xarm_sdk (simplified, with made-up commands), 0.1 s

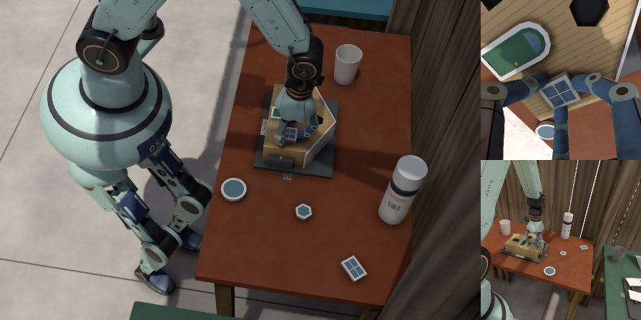R 370 120 889, -4 -2 -100, 78 -63 -2, 36, tips 0 -27 147, 19 11 145, -25 15 146. Base. Camera 671 -666 1968, -28 50 -82, 87 49 0
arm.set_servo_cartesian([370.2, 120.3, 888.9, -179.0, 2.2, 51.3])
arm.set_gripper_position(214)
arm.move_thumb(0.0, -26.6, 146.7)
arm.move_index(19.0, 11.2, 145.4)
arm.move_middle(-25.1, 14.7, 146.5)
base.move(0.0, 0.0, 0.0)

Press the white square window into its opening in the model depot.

arm.set_servo_cartesian([370.3, 120.3, 888.5, -178.9, 2.3, 51.3])
arm.set_gripper_position(135)
arm.move_thumb(0.0, -27.6, 146.7)
arm.move_index(20.0, 11.2, 145.4)
arm.move_middle(-26.1, 14.7, 146.5)
base.move(0.0, -0.1, 0.0)
